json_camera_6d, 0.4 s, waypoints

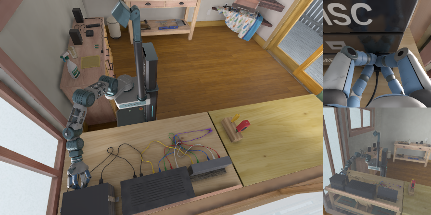R -476 478 858, 16 99 -7, -80 17 57, 17, tips 0 -12 152, 6 0 149, 0 23 156, -22 0 155. Base. Camera 1083, 7 -57 -82
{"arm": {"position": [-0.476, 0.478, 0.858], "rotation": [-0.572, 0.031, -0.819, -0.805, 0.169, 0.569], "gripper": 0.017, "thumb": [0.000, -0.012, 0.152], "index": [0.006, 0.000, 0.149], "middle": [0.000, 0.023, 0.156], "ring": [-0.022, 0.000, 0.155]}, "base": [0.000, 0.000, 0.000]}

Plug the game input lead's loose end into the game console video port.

{"arm": {"position": [-0.475, 0.478, 0.857], "rotation": [-0.571, 0.029, -0.820, -0.804, 0.181, 0.566], "gripper": 0.039, "thumb": [0.000, -0.029, 0.157], "index": [0.029, 0.000, 0.158], "middle": [0.000, 0.030, 0.158], "ring": [-0.030, 0.000, 0.158]}, "base": [0.000, 0.000, 0.001]}
